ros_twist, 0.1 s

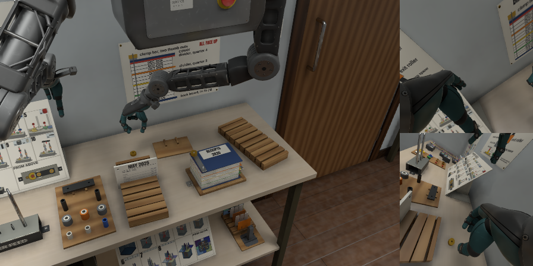R 267 114 134, 1 -1 -100, 47 88 0, 34, tips 15 22 124, 24 71 125, 7 72 125, -10 41 66. L 284 348 295, 0 0 -100, -100 0 0, 96, tips 15 12 123, 21 -106 124, 4 -106 125, -13 -107 122. Base. Camera -777 295 915, 73 -31 -61, -39 -92 0

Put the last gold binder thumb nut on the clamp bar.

right_twist: {linear: {x: 0.039, y: 0.034, z: -0.181}, angular: {x: 0.00, y: -0.02, z: -0.09}}
right_gripper: {position: 0.034}
right_thumb: {thumb_x: 0.000, thumb_y: 0.000, thumb_z: 0.000}
right_index: {index_x: 0.000, index_y: 0.000, index_z: 0.000}
right_middle: {middle_x: 0.000, middle_y: 0.000, middle_z: 0.000}
right_ring: {ring_x: 0.000, ring_y: 0.000, ring_z: 0.000}
left_twist: {linear: {x: 0.000, y: 0.000, z: 0.000}, angular: {x: 0.00, y: 0.00, z: 0.00}}
left_gripper: {position: 0.096}
left_thumb: {thumb_x: 0.000, thumb_y: 0.000, thumb_z: 0.000}
left_index: {index_x: 0.000, index_y: 0.000, index_z: 0.000}
left_middle: {middle_x: 0.000, middle_y: 0.000, middle_z: 0.000}
left_ring: {ring_x: 0.000, ring_y: 0.000, ring_z: 0.000}
cmd_vel: {linear: {x: 0.000, y: 0.000}, angular: {z: 0.00}}
